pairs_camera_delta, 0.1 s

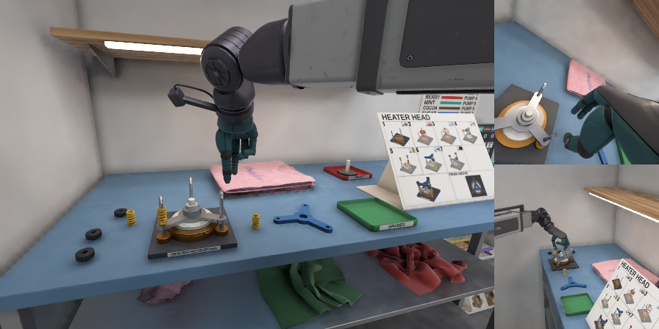R -38 16 486, -3 96 27, 4 -26 96, 36, tips 15 22 122, 24 73 123, 6 73 123, -8 31 78, -18 32 70. Base. Camera 291, 2 -96 -26

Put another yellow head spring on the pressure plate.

position x=+41 y=+14 z=+20 rotation rx=-0.2 ry=+3.5 rz=+0.4 grip=+1 thumb thumb_x=+0 thumb_y=+0 thumb_z=+0 index index_x=+0 index_y=+0 index_z=+0 middle middle_x=+0 middle_y=+0 middle_z=+0 ring ring_x=+0 ring_y=+0 ring_z=+0 little little_x=+0 little_y=+0 little_z=+0 | base forward=+0 left=+0 turn_left=+0.0
